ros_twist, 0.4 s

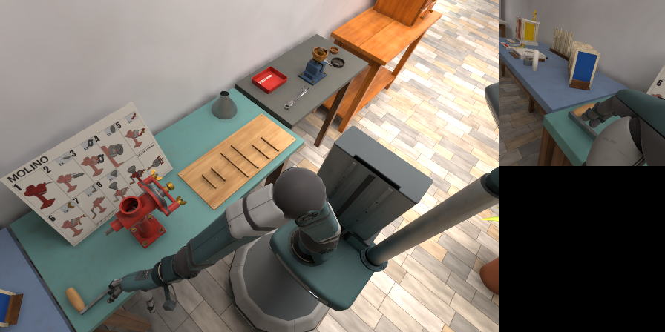R 555 -245 70, 48 14 -86, 51 -84 15, 96, tips 15 -12 123, 21 105 125, 4 106 125. Base. Camera 451 3 944, -44 -34 -83, -70 71 9

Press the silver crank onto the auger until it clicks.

twist: {linear: {x: 0.000, y: 0.000, z: 0.000}, angular: {x: 0.00, y: 0.00, z: 0.00}}
gripper: {position: 0.096}
thumb: {thumb_x: 0.000, thumb_y: 0.000, thumb_z: 0.000}
index: {index_x: 0.000, index_y: 0.000, index_z: 0.000}
middle: {middle_x: 0.000, middle_y: 0.000, middle_z: 0.000}
cmd_vel: {linear: {x: 0.063, y: 0.000}, angular: {z: 0.000}}
